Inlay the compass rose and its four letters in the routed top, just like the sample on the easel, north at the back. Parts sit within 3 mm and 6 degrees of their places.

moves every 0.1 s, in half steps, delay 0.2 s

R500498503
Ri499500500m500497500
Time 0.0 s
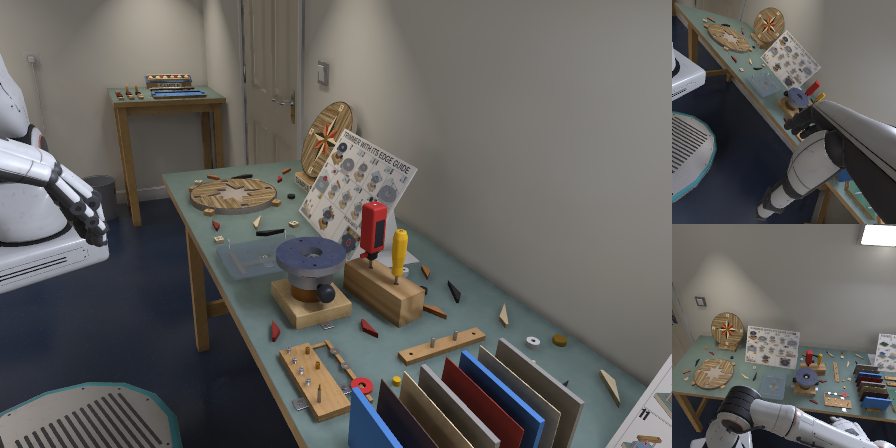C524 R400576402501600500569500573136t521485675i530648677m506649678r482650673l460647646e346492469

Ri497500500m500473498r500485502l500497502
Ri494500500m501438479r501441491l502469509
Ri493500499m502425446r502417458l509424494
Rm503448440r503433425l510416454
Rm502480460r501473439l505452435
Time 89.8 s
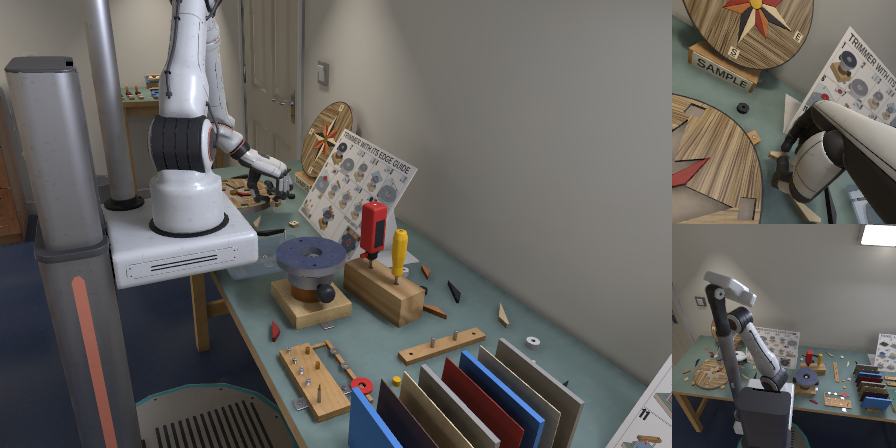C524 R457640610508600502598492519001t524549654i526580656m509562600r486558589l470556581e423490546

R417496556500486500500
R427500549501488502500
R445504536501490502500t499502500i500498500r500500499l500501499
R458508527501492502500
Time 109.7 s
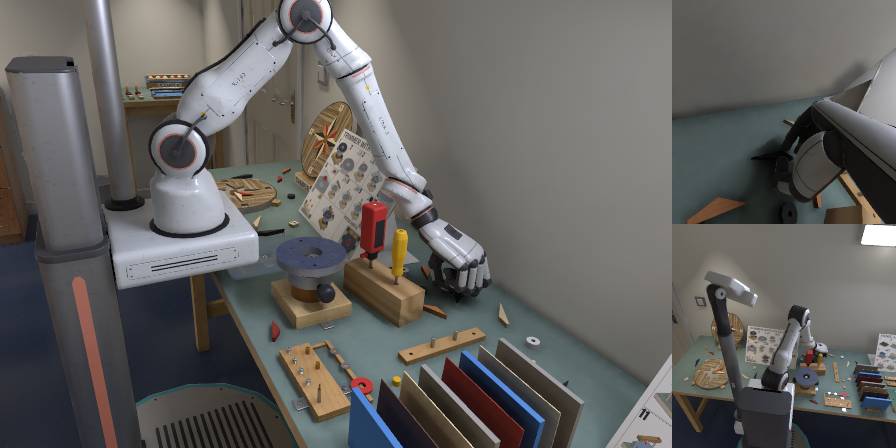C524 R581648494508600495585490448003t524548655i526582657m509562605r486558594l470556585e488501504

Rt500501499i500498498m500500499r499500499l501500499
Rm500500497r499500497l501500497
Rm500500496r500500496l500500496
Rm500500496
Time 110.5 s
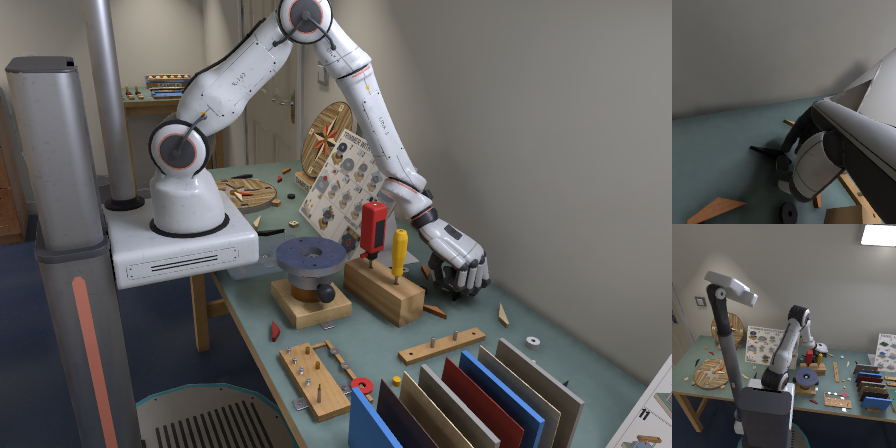C524 R581648494508600495585490448000t524549655i526579656m509562600r486557590l469556581e488501504

Rt500499500i500500499r500499501l500500501
Ri500501499
Rt500498500i500502500
Rt500496500i499507501m500500502r500500502l500500501
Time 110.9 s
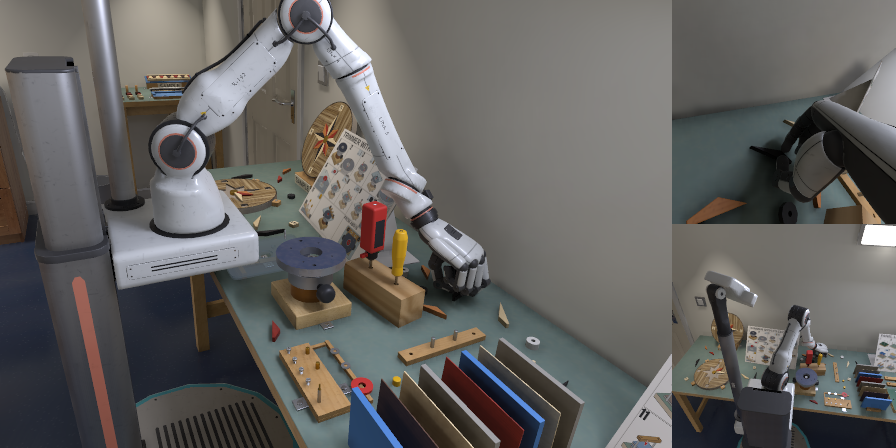C524 R581648494508600495585490448000t524549655i526579657m509562600r486558589l470556580e488501504

Rt500493500i498510501m500500503r500500503l500500502
Rt500496500i499508500m499500503l500500502
Rm499500503r500500502l501500502
hold
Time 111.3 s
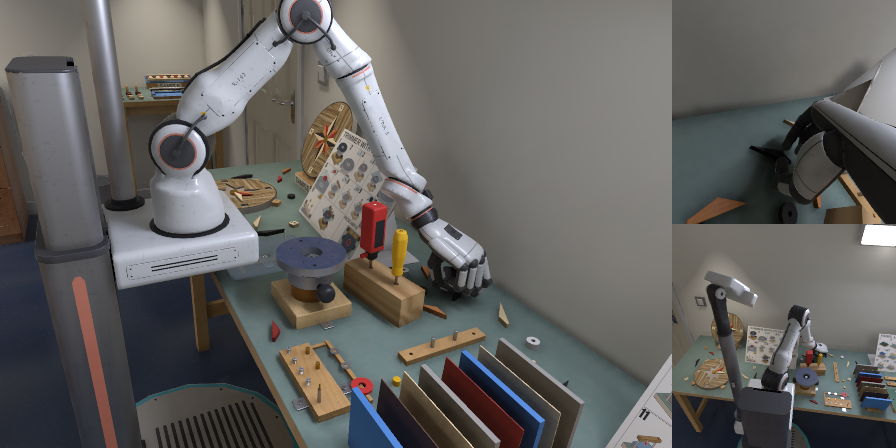C524 R581648494508600495585490448008t524545655i525586657m509562602r486557591l469556582e488501504

hold
R500498503m500500501r500500501l500500501
R500498507499498498500
R501498509499496498500
hold
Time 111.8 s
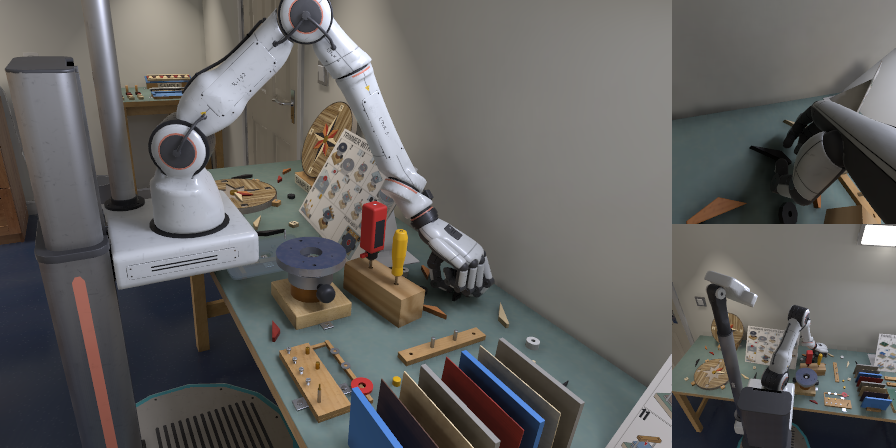C524 R581648494508600495585490448012t524543655i525590657m509562605r486557593l470556584e488501504

hold
hold
Rt500505500i500495500
hold
Ri500495500
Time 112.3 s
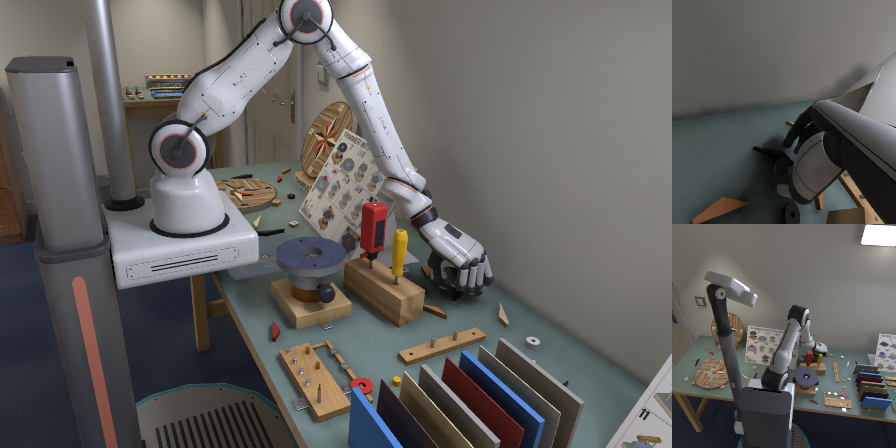C524 R581648495509599495586490450011t524543655i525590657m509562605r486557594l470556585e488502504

Rt501503500i501495500
Ri501495500
Rt500503500i501494500
Rt500503500i501494500
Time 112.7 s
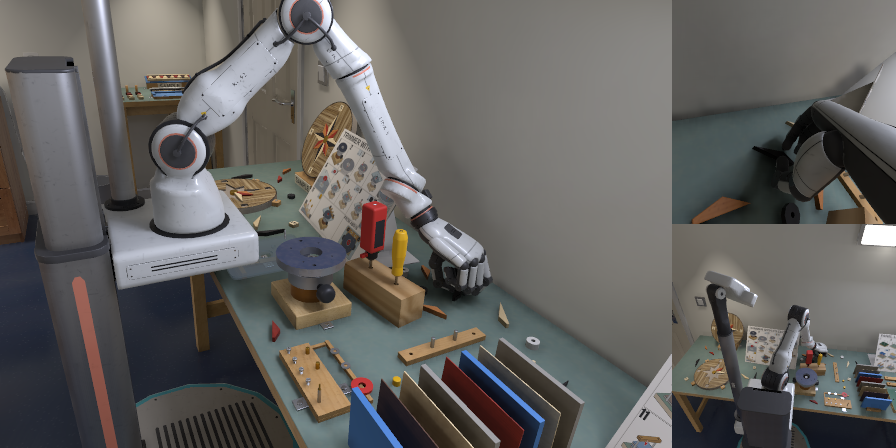C524 R581648495509599495586490450003t524549655i526584657m509561605r486557594l470556585e488502504

Rt499504500i500494500
Rt500501499i500498498m500500499r499500499l500500499
Rm500500497r499500497l501500497
Rt501501498m500500496r500500496l501500496
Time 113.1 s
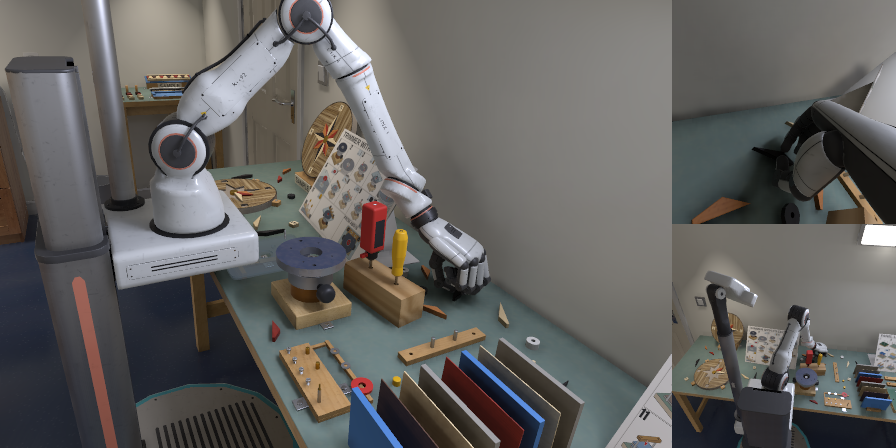C524 R582648495509599495586490450000t524550656i526580659m509561605r486557594l470556585e488501504

Rm500500496r500501496
hold
hold
R499496498
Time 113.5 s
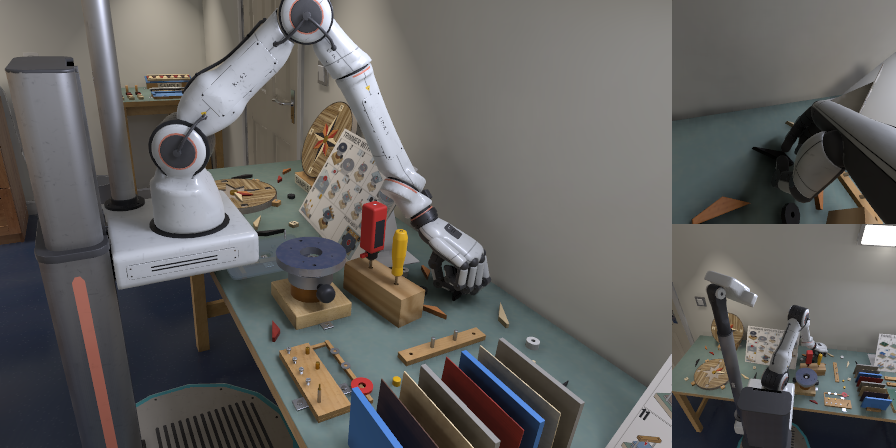C524 R581648495509599495586490450000t524549655i526580657m509562601r486557589l470556581e488502504

R499492498
R497486500498500501500
R496480498498502501500
R495476496498504504500
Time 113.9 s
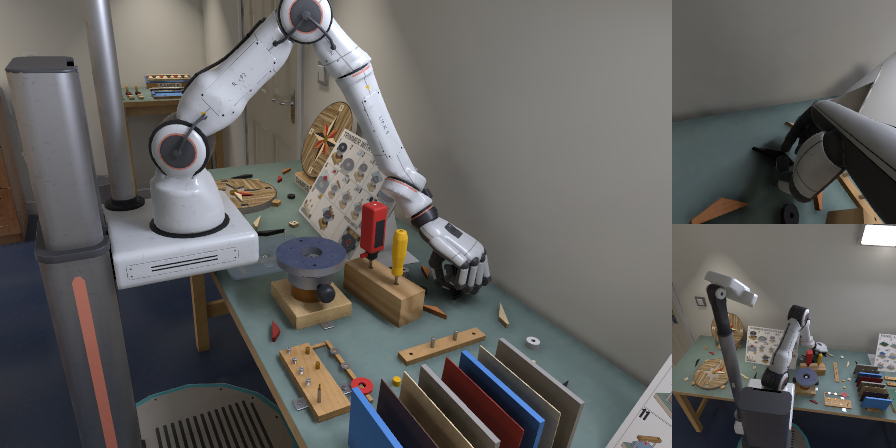C524 R581647495509599495586490450000t524549655i526580657m509562600r486558589l470556581e487501504

R491468491495508506500
R484450487490512510500
R474434484488514514500
R470424489486514515500
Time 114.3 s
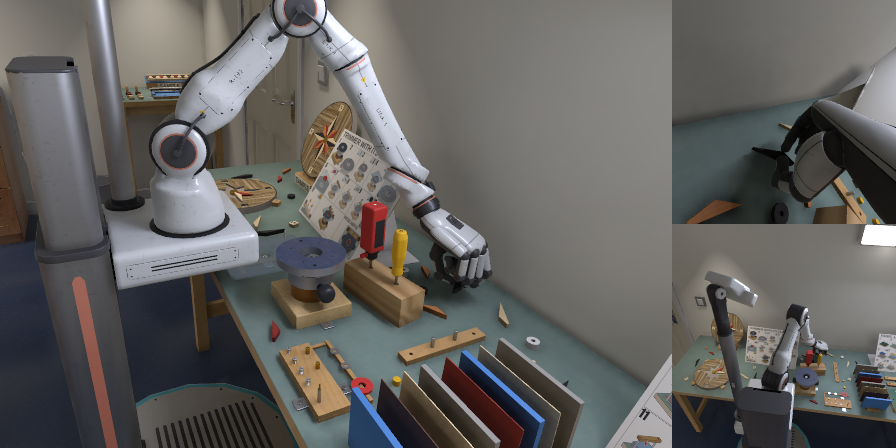C524 R580641493505599491584491446000t525549655i526580657m509562600r486558589l470556581e485499504

R467418494486514515500
R457416505490512514500
R449414514496508512500
R433410523502506510500
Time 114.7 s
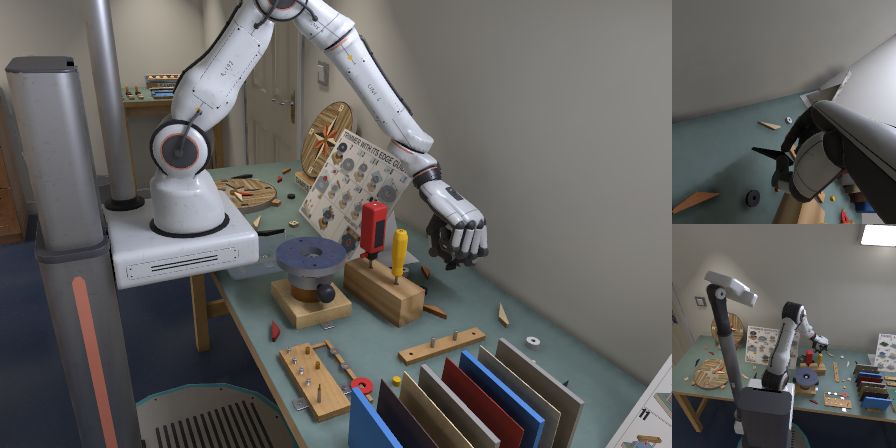C524 R573625491495598482578493438000t525549655i526580657m509562600r486558589l470556581e476492506

R421414531510504508500
R414422541515504507500
R410434549513506505500
R410450556512506504500
